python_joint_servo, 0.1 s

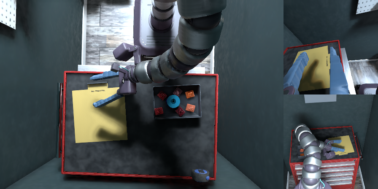R joints 13 21 -20 25 -61 17 -13, 524 -285 102, 10 -87 -48, -100 -8 -5, 91. Torso joints 423. Camera 584 -50 1039, -1 -5 -100, -2 100 -5
arm.servo_j([0.221, 0.374, -0.345, 0.445, -1.073, 0.288, -0.234])
arm.gripper.move(0.091)
torso.move(0.423)

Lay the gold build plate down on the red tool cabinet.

arm.servo_j([0.134, 0.312, -0.245, 0.470, -1.045, 0.249, -0.411])
arm.gripper.move(0.116)
